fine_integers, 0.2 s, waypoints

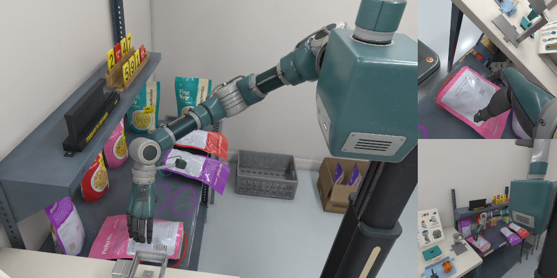R 508 0 108, 1 -18 -98, -8 98 -18, 94, tips 15 -7 124, 21 102 126, 3 101 125, -13 101 122, -28 100 105. Base. Camera 315 654 850, 5 -83 -55, -99 -9 5
50833,25,10797,-1270,31233,-2903,9372,1456,-738,12432,2072,10163,12557,346,10105,12535,-1264,10131,12213,-2760,9965,10482,0,0,0

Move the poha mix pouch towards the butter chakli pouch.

50606,-12,9792,-1274,31268,-2641,9341,1458,-757,12486,2054,10106,12622,431,10100,12544,-1248,10065,12167,-2788,10085,10376,-3,-10,1
